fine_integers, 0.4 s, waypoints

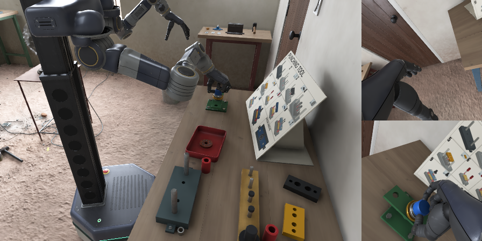R 564 -41 888, 1 1 -100, 98 -18 1, 16, tips 18 25 105, 19 68 107, 7 44 63, -10 42 56, -22 41 52. L 422 337 1053, 0 0 -100, -100 0 0, 96, tips 15 12 123, 21 -106 124, 4 -106 125, -13 -107 122, -28 -104 102. Base. Camera 228 -1031 1425, 13 82 -55, 99 -15 0
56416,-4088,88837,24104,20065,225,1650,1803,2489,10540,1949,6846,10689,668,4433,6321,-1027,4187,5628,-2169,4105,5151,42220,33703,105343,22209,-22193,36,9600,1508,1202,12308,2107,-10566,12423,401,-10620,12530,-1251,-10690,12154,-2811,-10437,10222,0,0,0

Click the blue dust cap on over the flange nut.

56355,-4150,87158,24151,20081,-4,228,1901,4693,9724,2148,4563,9594,668,4533,6221,-1047,4206,5585,-2148,4155,5105,42459,33710,105256,22200,-22189,-16,9600,1508,1202,12308,2107,-10566,12423,400,-10620,12530,-1251,-10690,12154,-2811,-10437,10222,19,9,3
